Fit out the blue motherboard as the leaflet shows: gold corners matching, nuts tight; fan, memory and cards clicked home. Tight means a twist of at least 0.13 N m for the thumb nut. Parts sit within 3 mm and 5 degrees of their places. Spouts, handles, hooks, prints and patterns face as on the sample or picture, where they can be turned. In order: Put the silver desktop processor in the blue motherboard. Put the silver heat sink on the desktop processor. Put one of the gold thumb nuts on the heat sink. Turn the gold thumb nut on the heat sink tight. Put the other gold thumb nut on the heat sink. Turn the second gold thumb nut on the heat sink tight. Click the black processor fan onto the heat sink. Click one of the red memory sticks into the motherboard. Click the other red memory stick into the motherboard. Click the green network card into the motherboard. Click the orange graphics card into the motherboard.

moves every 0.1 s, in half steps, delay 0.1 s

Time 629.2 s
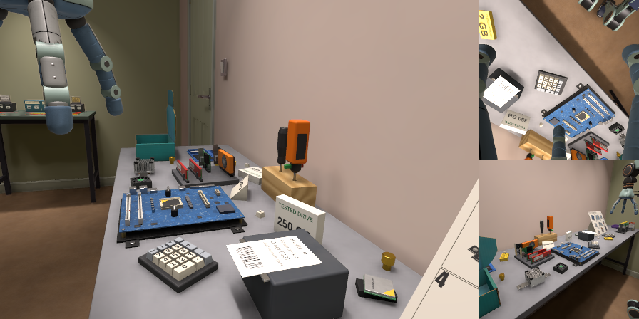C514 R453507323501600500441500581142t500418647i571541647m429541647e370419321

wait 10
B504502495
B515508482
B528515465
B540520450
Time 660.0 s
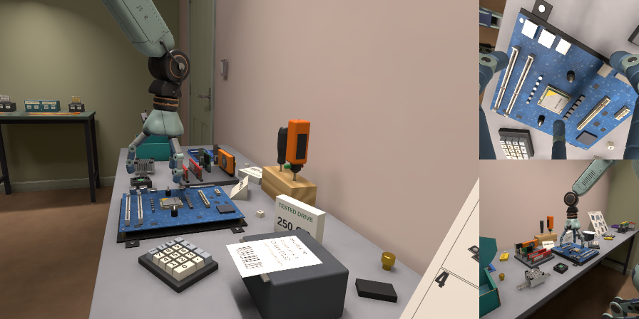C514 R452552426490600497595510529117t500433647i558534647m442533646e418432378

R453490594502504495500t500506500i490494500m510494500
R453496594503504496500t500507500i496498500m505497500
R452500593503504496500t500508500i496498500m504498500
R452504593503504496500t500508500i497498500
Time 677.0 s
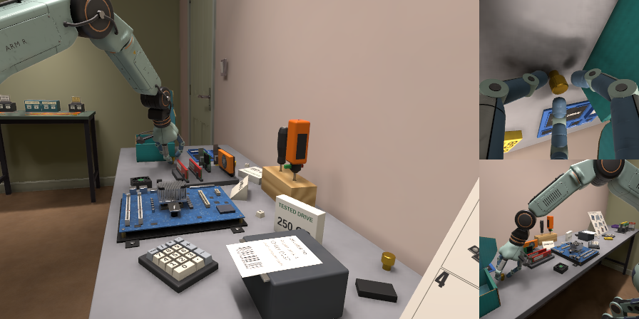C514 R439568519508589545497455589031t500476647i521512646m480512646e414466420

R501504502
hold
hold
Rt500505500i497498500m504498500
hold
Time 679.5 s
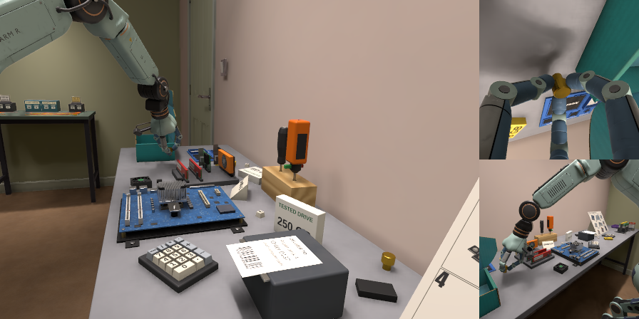C514 R438560515508589545497455589017t500485646i516508646m485508646e413458415

R507476470493524512500
R512472447491540518500
R516478432488552521500t500507497i490496496
R517484425485560523500
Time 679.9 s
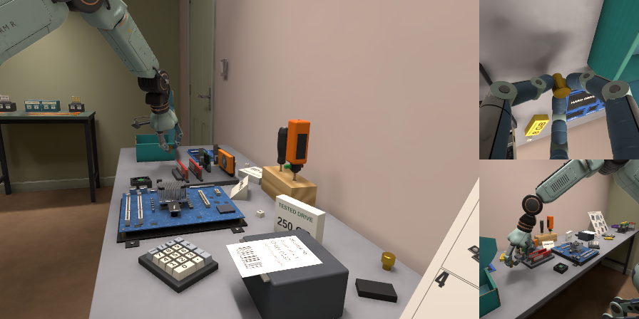C514 R439556508508591540515459590017t500485646i516508646m485508646e413454412

R518490427484562521500
R517492429485562519500
R517492429484564517500
R514494433485564514500
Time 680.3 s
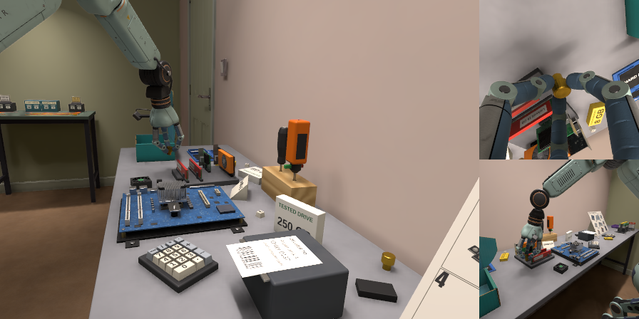C514 R443553492508596527559474576017t500485646i516509646m485508646e414448405

R515494435484564512500
R516494437485564510500t500506497i489496495m511496495
R516494437486566507500
R513496436485566505500
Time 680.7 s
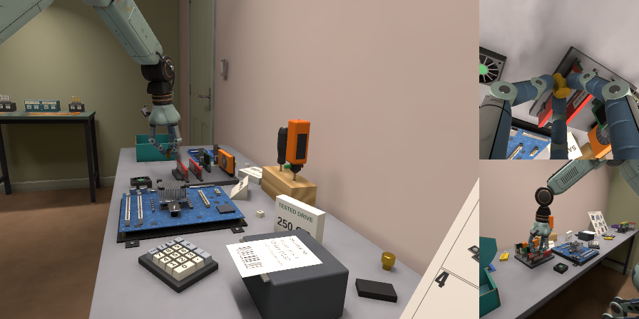C514 R447552476508599511592489536017t500485646i515509646m486509646e415445401

R514494438484566503500
R514496438484564499500
R516496437485564496500
R516494437484566494500
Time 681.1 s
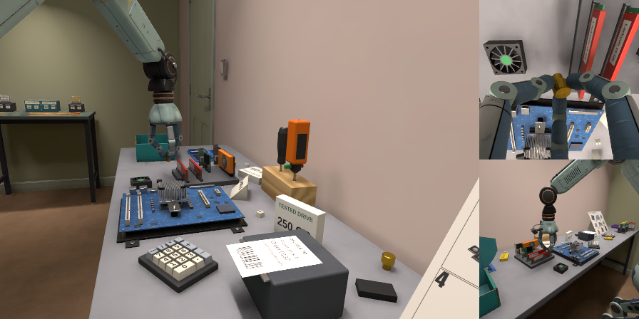C514 R449551461508600496599492490017t500485646i515509646m486509646e416442397

R515494435484564494500
R514496433484564490500
R516496432485564487500
R517496429486562485500
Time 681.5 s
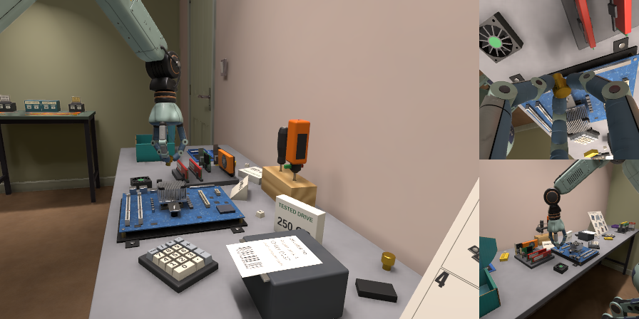C514 R452550448507598483585485450017t500485646i515509646m486509646e417440394

R518498427485562483500
R517504425485560483500
R515512430485554483500
R510522453489538487500
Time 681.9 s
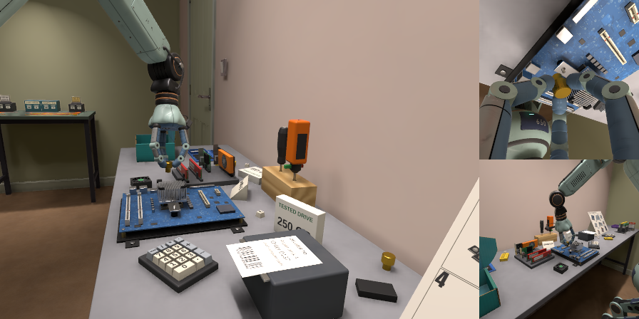C514 R456551430507594468547468418017t500485646i515509646m486509646e418439391

R504530480495516494500
R502522495498506496500
hold
hold
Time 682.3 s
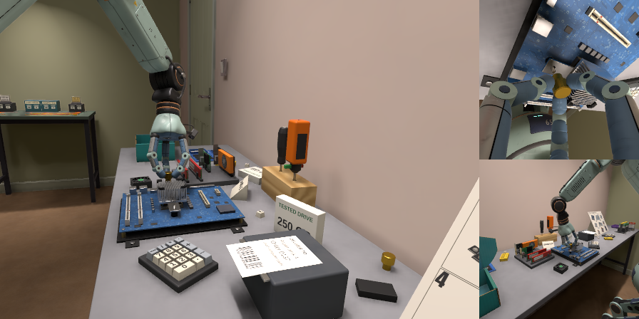C514 R458555425507593463535463414017t500485646i515509646m486509646e421441391

hold
R498504501504498500500
R497508499508498498500
R497506499506500499500
hold
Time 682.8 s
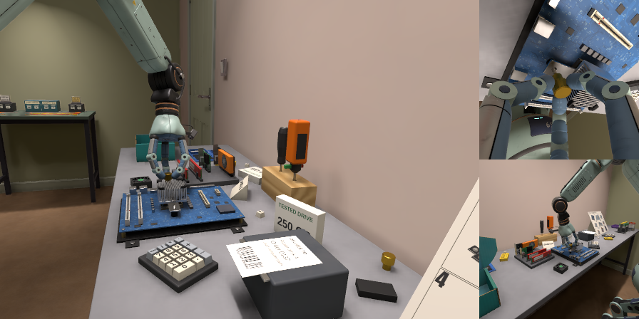C514 R457556425508594466535466413017t500485646i515509646m486509646e420440391

Rt500505498i488496494m512496494
hold
R500500500
R500504500
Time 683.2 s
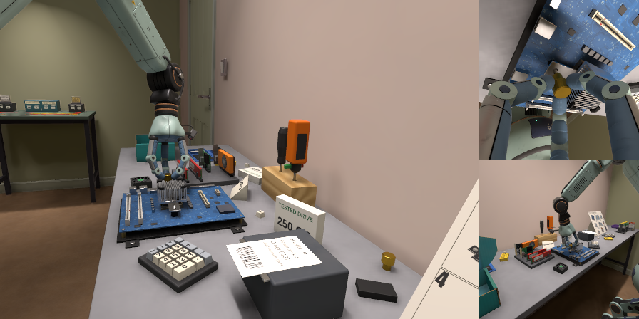C514 R457557425507594467535467412017t500485646i515509646m486509646e420440390

R502506499
R502508499
R500510500
R498512501
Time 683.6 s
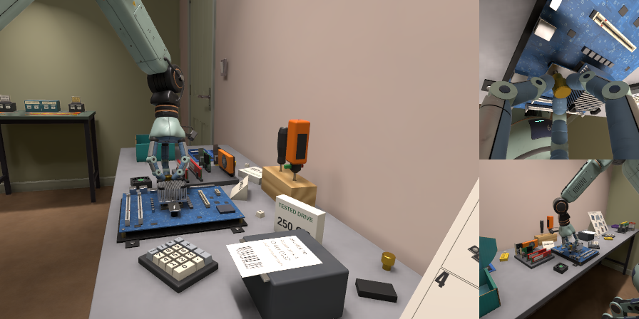C514 R457558425507594467535467412017t500485646i515509646m486509646e421440391

R500512500
hold
R500498500
hold
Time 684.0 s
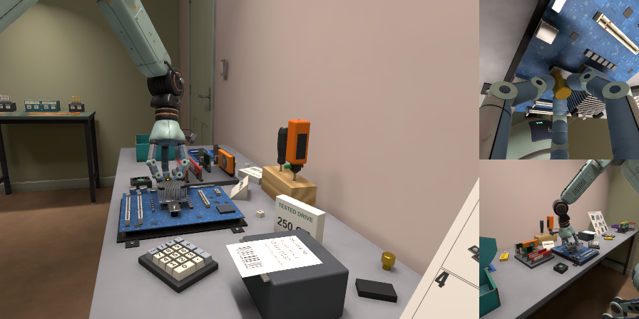C514 R457559425508594467535467412017t500486646i515510646m486509646e421441392

hold
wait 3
R500498500501500497500t500506497i487495493m513495493
Rt500507497i486494493m514494493
R502498499502504495500
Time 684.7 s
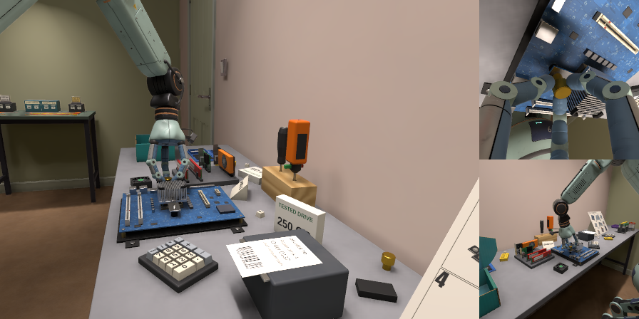C514 R457559425508594467535467412017t500486646i515509646m486509646e421441391

R502496499501512493500
R502496499501520488500
R502496499504528485500i485495493
R501494497505540482500
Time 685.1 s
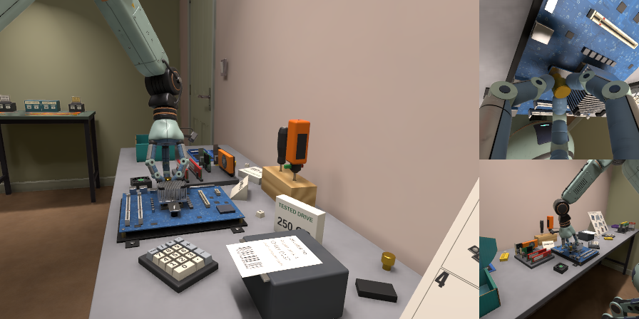C514 R457559425510594468525466409017t500485646i515509646m486509646e420440391

R501496497505546482500
R502496499503532488500
R502496499500512496500
hold
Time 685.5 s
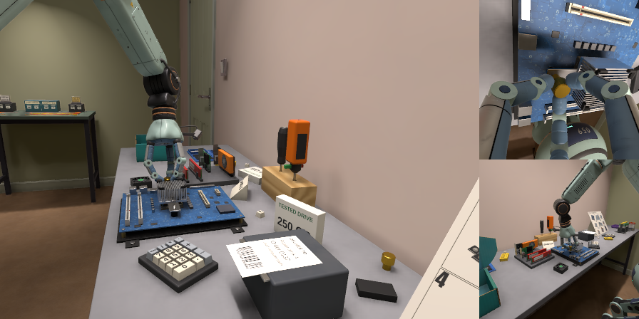C514 R457559425512594468497468405017t500485646i516508646m486508646e420440391

hold
Rt500504498i492498496m507497497
R500494500499494503500t500499500i500499500m501500500
R499490503496458515500t500498500i502501500m498501500
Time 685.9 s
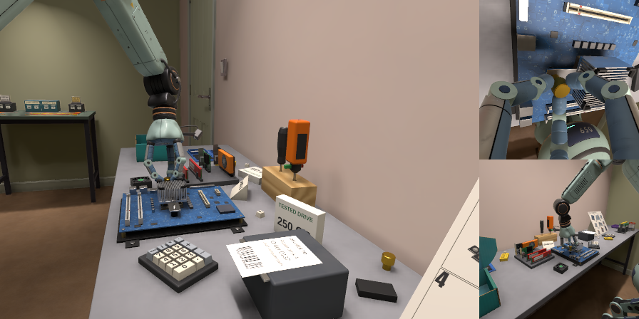C514 R457559425511594467495468405017t500485646i516508646m486508646e420440391

R499486503490418529500t500498500i502501500
R499490503488400535500t500498500
R499498503486394536500t500498500i500501500
R500500500486396536500t500498500m499501500
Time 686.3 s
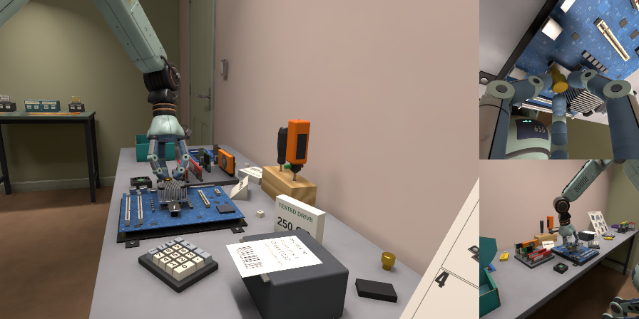C514 R457557426512594468556467424022t500482646i518509646m484509646e419439390

R500500500487398537500
R500500500487396537500t500499500m499501501
R500500500487396537500
R500500500487398537500
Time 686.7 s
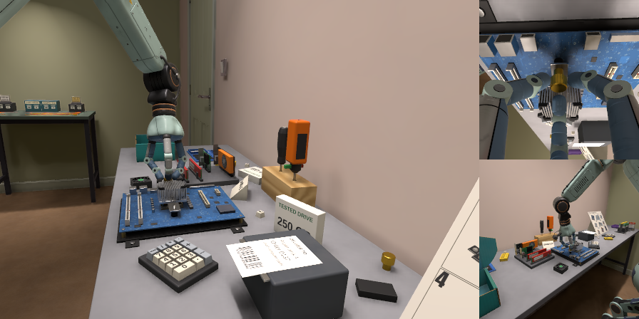C514 R457557426512594467596482481024t500480646i518510646m483510646e419439390

R500500500487396537500
R500500500489396537500
R500500500489396537500
R500500500487394537500
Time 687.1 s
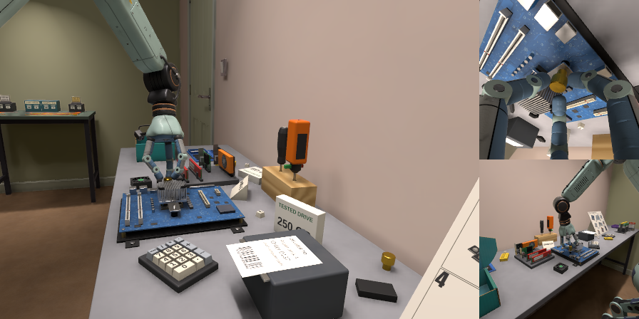C514 R457557426511594468576512563024t500480646i518510646m483510647e419439390

R500500500486396536500
R500500500486398536500
R500500500487394537500
R500500500487396537500
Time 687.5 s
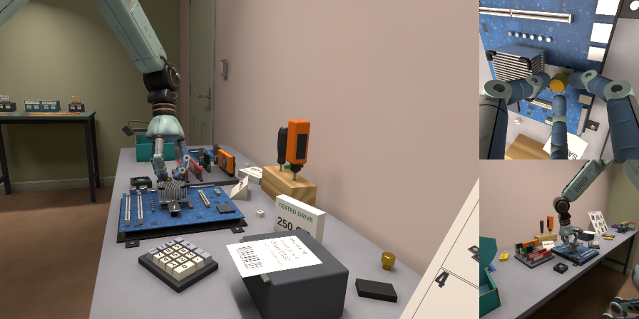C514 R457557426511594468505532595024t500480646i518510646m483510647e419439390

R500500500486396536500
R500500500486394536500
R500500500487396537500
R500500500487398537500
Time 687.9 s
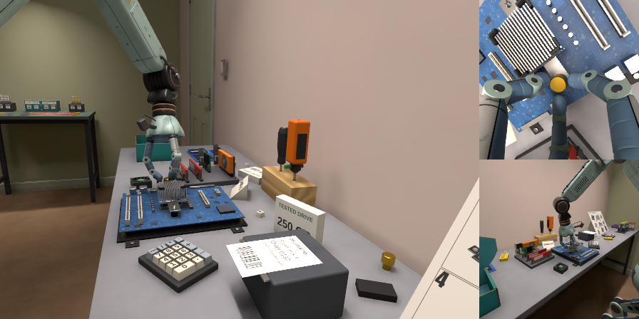C514 R457557426512594468437532571024t500480646i518510646m483510647e419439390

R500500500487396537500
R500500500488396535500
R500500500487394537500
R500502500487396537500
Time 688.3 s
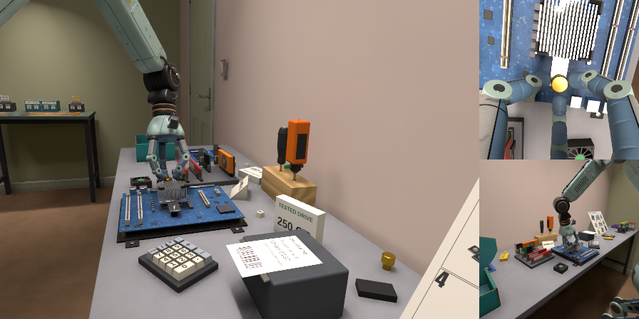C514 R457557426512594468401510492024t500480646i518510646m483510647e419439390

R501506497487396537500
R502510495487394537500
R502512495490402534500
R501510497493440521500
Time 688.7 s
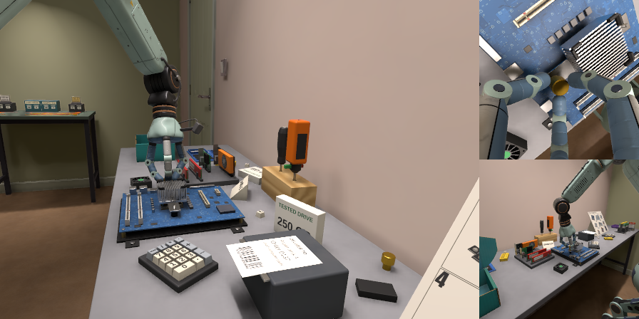C514 R458558425511594468436482425024t500480646i518510646m483510647e420440391

R499504498497478508500
R500500500
hold
R500500500501508497500t500504500i496498500m504497500
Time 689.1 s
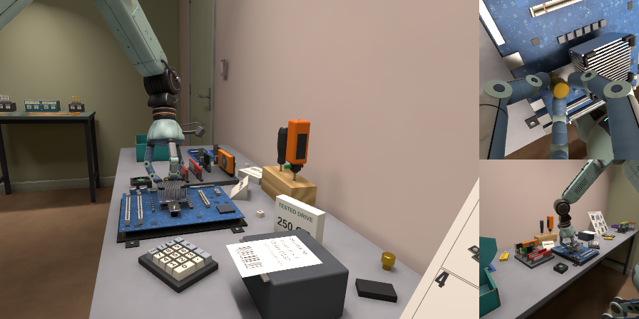C514 R458559425511594468452477415024t500480646i518510646m483510647e420440391

R500500500506544484500t500505498i494497497m507496497
R500500500510582471500t500504500i497498500m503498500
R500500500511602463500t500506498i491496496m508495496
R500500500511602463500t500513493i481491489m517489489
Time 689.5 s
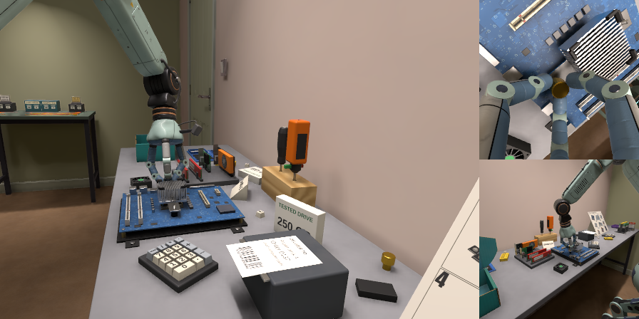C514 R458559425512594468419490442019t500483646i516508647m485510647e420440391

R500500500513604463500t500519489i475487483m524485483
R501500502513606463500t500516491i478489486m520486486
R501498502513604463500t500517490i477490486m520485486
R500498500513604463500t500517491i477492487m518485488
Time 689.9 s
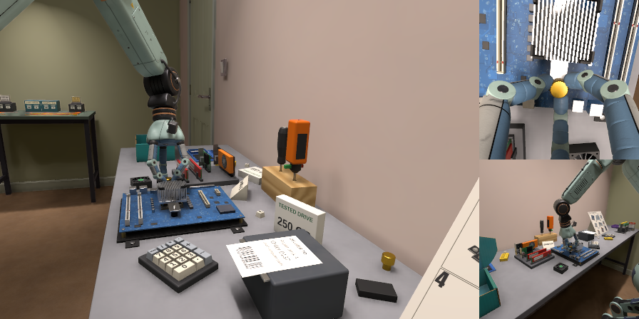C514 R457559425511594468403517515016t500484646i515506645m488510645e420440391

R500498500513606463500t500519489i475491485m520483486
R500498500513604463500t500514492i482495491m513487491
R500498500512606461500i483496492m512487492
R500498500512606461500
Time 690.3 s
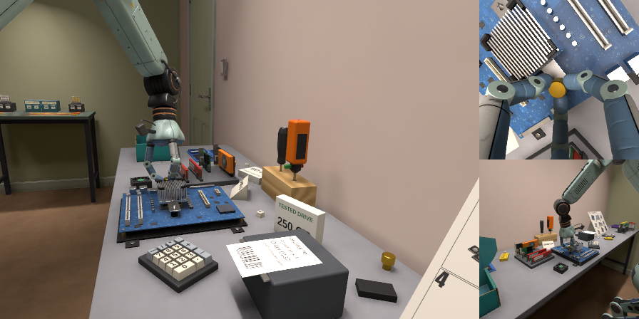C514 R457559425511594468449533579016t500483646i514505644m488509645e420440391

R502498499513606463500i485497494m513487491
R502500499513604463500t500518491i484495493m516485489
R502500499513606463500t500520489i482493491m520484486
R502500499513606463500t500521488i480491490m522483483
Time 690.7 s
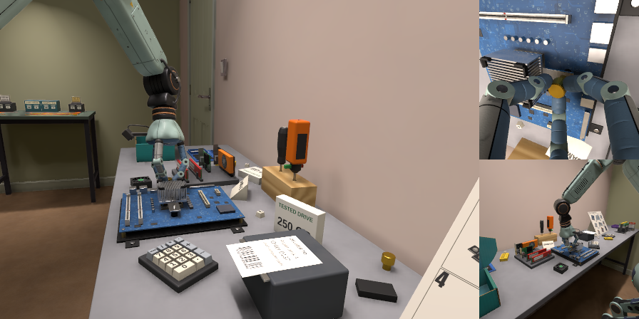C514 R457559425511594468529527592015t500483646i512507643m486508646e420440391

R502500499511606463500i481491490m524483482
R502500499510606462500i482490490
R502500499512604461500m525483481
R501500497512604461500
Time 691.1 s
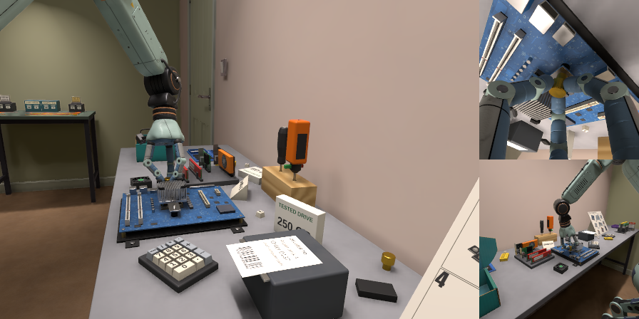C514 R457559425511594468590504543015t500485645i511508643m485508647e420440391

R501500497513606463500
R502502499513606463500t500517491m525481480
R502502499511604463500i480488487m525481479
R502502499510604462500
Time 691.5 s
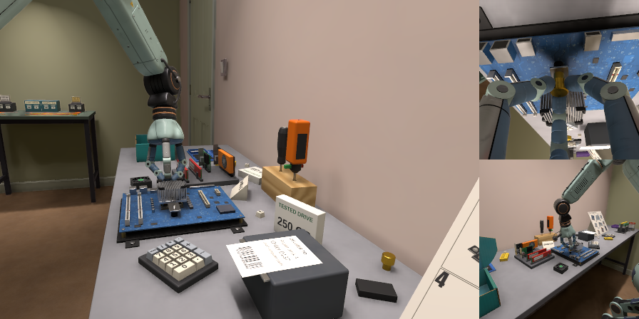C514 R457559425511594468591478466015t500486644i513508645m485509647e420440391

R502502499510604462500
R501502497512606461500
R501502497512606461500t500514493i478488486
R501502497511598463500i477489485m524481480
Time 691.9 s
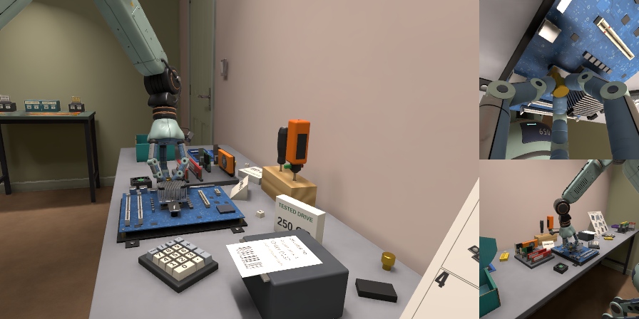C514 R457559425511594468533466412014t500487643i514508646m486509646e420440391

R501502497506564477500
Ri475490484m523481482
hold
hold
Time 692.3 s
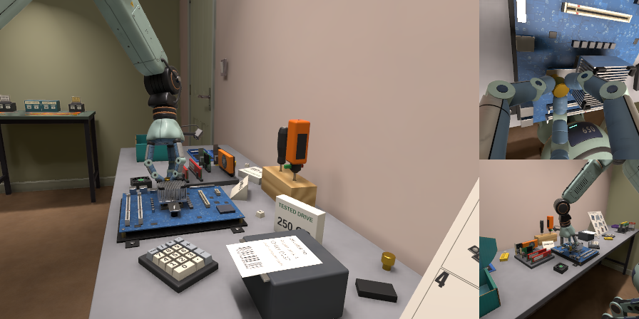C514 R458559425511594468493469405015t500486644i515507646m487509646e420440390

R500500500t500508497i486495493m512490493
R498498501498492501500t500500499i500499500m501500500
R497492504494456514500t500499500i501501500m499501500
R497488504489418528500t500499500
R497490504487400533500
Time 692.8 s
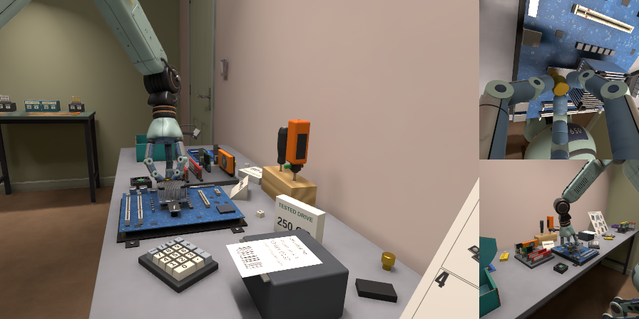C514 R457558425511594468517466407019t500485644i517508647m485510646e420440390

R499496503486396536500
R501500502487394537500t500499501i501501500m499500500
R500502500487396537500t500497502m498500501
R500500500487396537500t500496502i501502500m497500501
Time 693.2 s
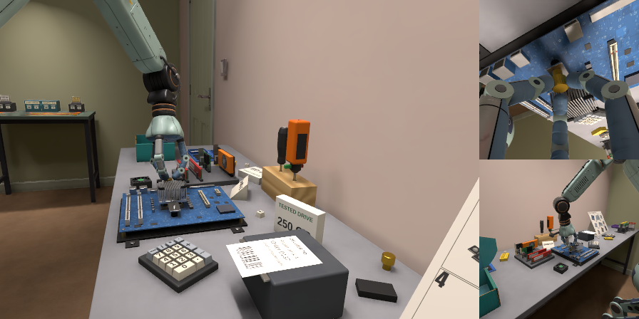C514 R457557426512594468583473452019t500484645i517509647m485510646e419439390

R500500500487396537500i501501500
R500500500487394537500t500498501
R500500500486396536500
R500500500487394537500
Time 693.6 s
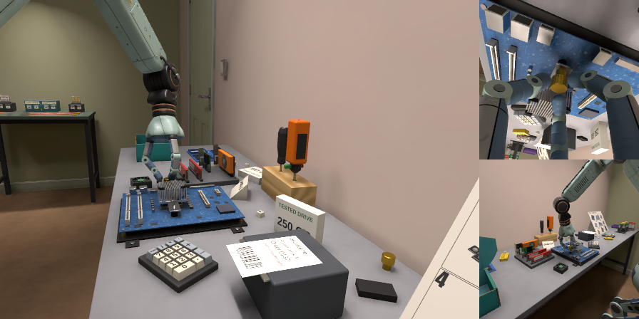C514 R457557426512594468596498528023t500480646i517510647m483510647e419439390

R500500500487398537500
R500500500487396537500
R500500500487394537500
R500500500486396536500
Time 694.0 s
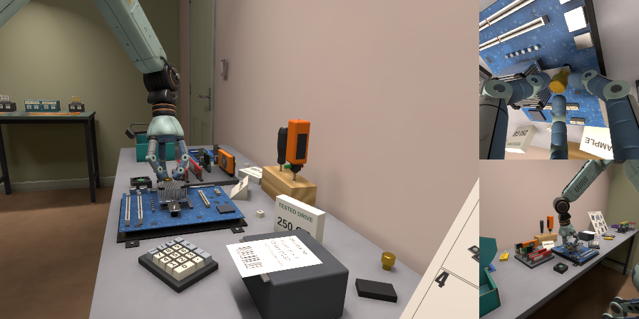C514 R457557426511594468546524586024t500480647i518510647m483510647e419439390

R500500500486396536500
R500500500487394537500
R500500500487396537500
R500500500487394537500
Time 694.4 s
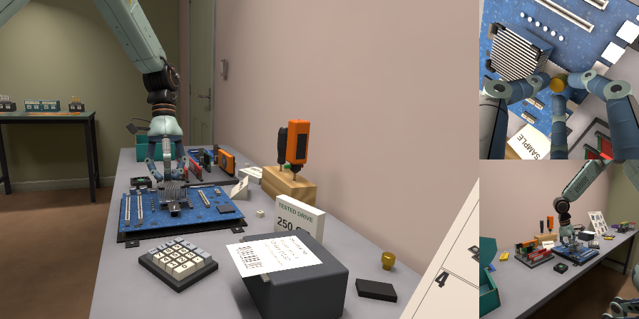C514 R457557426512594468465534587024t500480647i518510647m483510647e419439390

R500500500487396537500
R500500500487396537500
R500500500486396536500
R500500500486396536500
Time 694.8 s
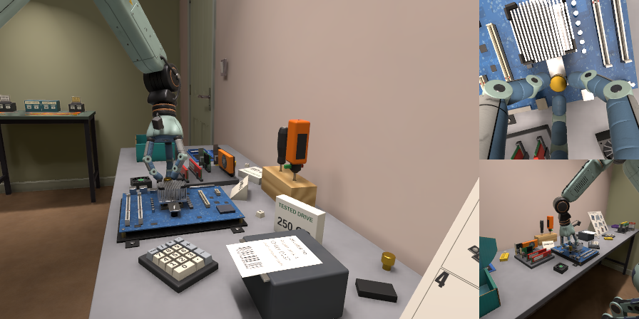C514 R457557426511594468408522532024t500480647i518510647m483510647e419439390

R500500500487396537500
R500502500487394537500
R501506497489396537500
R501510497487394537500
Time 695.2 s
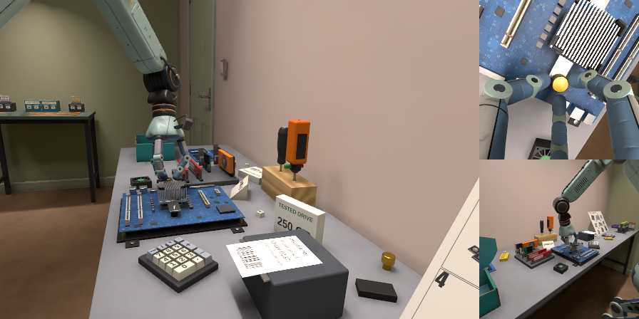C514 R457557426512594467406499465024t500480647i518510647m483510647e419439391

R502512495488402535500
R501510497493438521500
R501504497497478508500
hold
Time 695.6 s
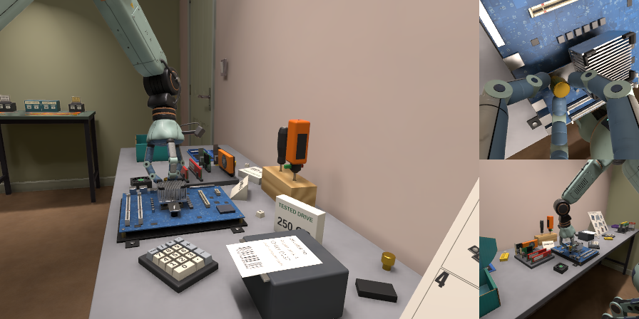C514 R457559425512594468451477416024t500480647i518510647m483510647e420440391

hold
R500500500506544484500t500504500i496498500m504498500
R500500500511586468500t500505498i493496497m507496497
R500500500513604463500t500503500i496498500m503498500
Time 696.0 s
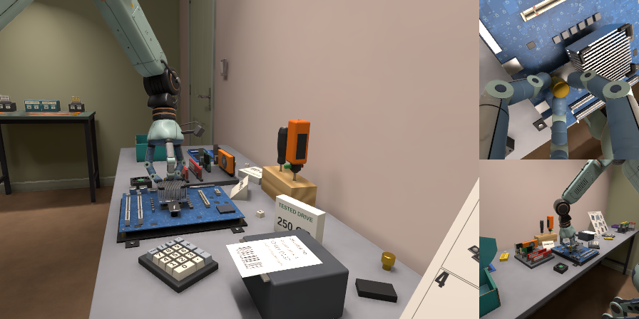C514 R457559425512594468433483428021t500482647i517509647m484509647e420440391

R500500500513606463500t500506497i491495495m508495496
R501500502514604464500t500514493i481491489m517489490
R501500502514604464500t500519489i475488484m523485484
R500500500513604463500t500518491i477490486m520486486
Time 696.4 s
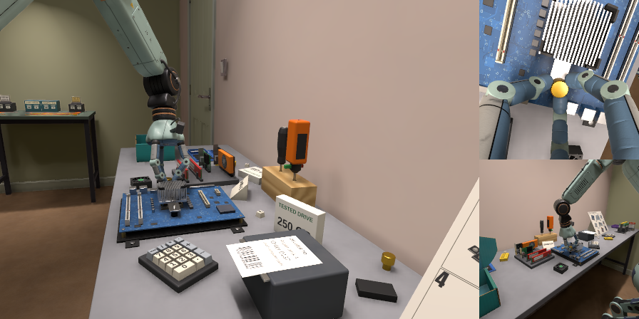C514 R457559425511594468401511496016t500484646i515507646m487509646e420440391

R500498500513606463500
R500498500511604463500t500518490m519485487
R500498500511604463500t500519489i477493487
R500498500512606461500i478494488m518485487
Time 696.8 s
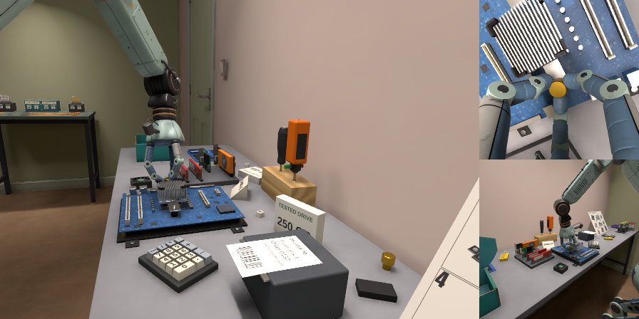C514 R457559425511594468434531568015t500483646i515505645m488509645e420440391

R500498500513604463500
R500498500513604463500i479494489m518484486
R501498502513606463500m519483485
R501500502511604463500
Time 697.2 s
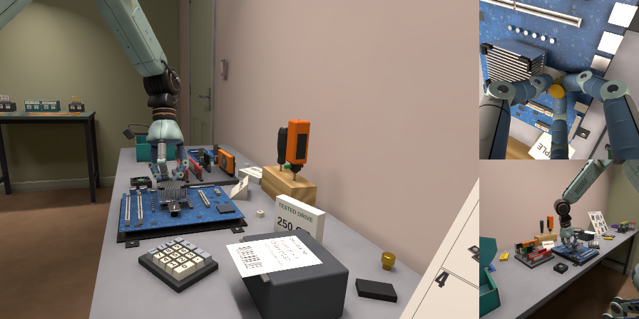C514 R457559425511594468510531595015t500483646i513505643m487509646e420440391

R500500500511602463500t500520488i480495491m521483484
R500500500510604462500
R502500499512606461500t500520488i481494491m524482481
R502500499512606461500
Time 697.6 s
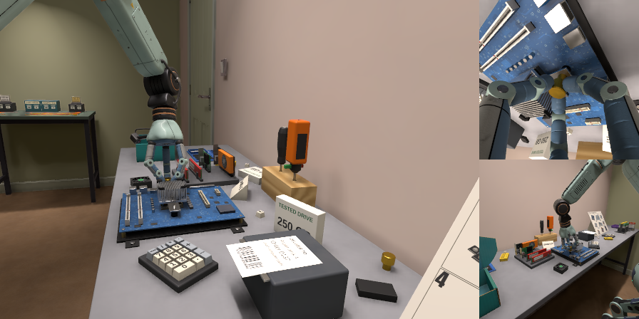C514 R457559425511594468580511559014t500485645i511507643m485508647e420440391

R502500499513604463500i482491491m526481480
R502500499513606463500
R502500499511604463500t500517491i481489489m525481479
R502500499510606462500
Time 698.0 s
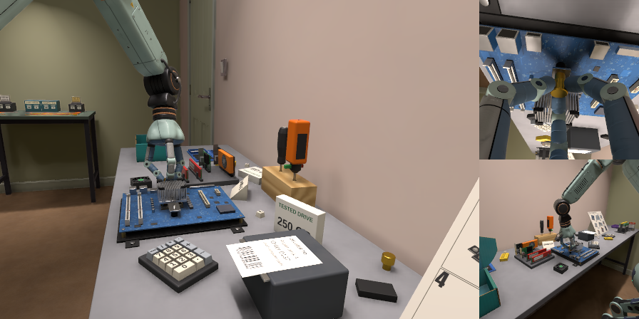C514 R457559425511594468598484485015t500487644i512509645m484509648e420440391

R501500497510604462500
R501502497510602462500t500515492i479489487m527481478
R501502497512604461500
R499502498512604461500t500514493i477489485m526481479
